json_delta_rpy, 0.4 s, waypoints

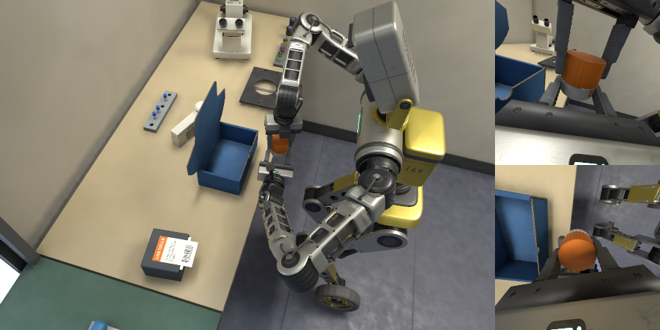R 334 21 132, 0 0 -100, -94 -33 0, 59. L 335 20 96, 9 -100 0, -100 -9 0, 54. Base. Camera 270 835 1112, 12 -58 -81, -97 -24 3

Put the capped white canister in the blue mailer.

{"right": {"position": {"x": 0.1, "y": -0.1, "z": 0.0}, "rotation": {"roll": 0.2, "pitch": 0.4, "yaw": 0.0}, "grip": 0.67}, "left": {"position": {"x": 0.7, "y": 0.0, "z": 0.1}, "rotation": {"roll": 0.0, "pitch": 0.0, "yaw": 0.2}, "grip": 0.40}}
